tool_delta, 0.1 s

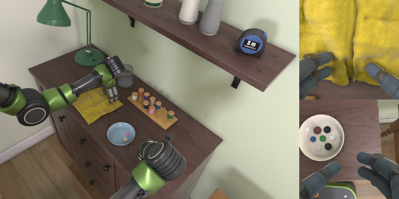R 86 701 380, 25 93 26, 73 -1 -68, 22, tips 0 -20 145, 12 19 147, -12 19 147. L -135 802 786, 1 100 -1, -62 1 78, 48, tips 0 33 145, 12 -32 146, -12 -32 147. Camera 823, 6 72 70, 100 -8 0

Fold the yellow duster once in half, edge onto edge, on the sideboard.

R500500500500500500501t500500500i500500500m500500500 L500500505500500500501t500500500i500500500m500500500
